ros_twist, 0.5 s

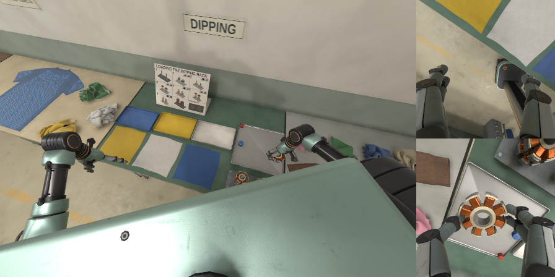R 314 -464 141, 0 0 -100, -2 100 0, 71, tips 0 -46 145, 12 42 146, -12 42 147. L 429 401 234, 0 0 -100, 0 -100 0, 126, tips 0 75 145, 12 -74 147, -12 -74 147. Base. Camera 116 -16 874, 47 -11 -88, -23 -97 0

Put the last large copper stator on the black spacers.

right_twist: {linear: {x: -0.133, y: 0.132, z: 0.062}, angular: {x: 0.00, y: -0.01, z: -0.18}}
right_gripper: {position: 0.056}
right_thumb: {thumb_x: 0.000, thumb_y: 0.000, thumb_z: 0.000}
right_index: {index_x: 0.000, index_y: 0.000, index_z: 0.000}
right_middle: {middle_x: 0.000, middle_y: 0.000, middle_z: 0.000}
left_twist: {linear: {x: 0.000, y: 0.000, z: 0.000}, angular: {x: 0.00, y: 0.00, z: 0.00}}
left_gripper: {position: 0.126}
left_thumb: {thumb_x: 0.000, thumb_y: 0.000, thumb_z: 0.000}
left_index: {index_x: 0.000, index_y: 0.000, index_z: 0.000}
left_middle: {middle_x: 0.000, middle_y: 0.000, middle_z: 0.000}
cmd_vel: {linear: {x: 0.000, y: 0.000}, angular: {z: 0.000}}
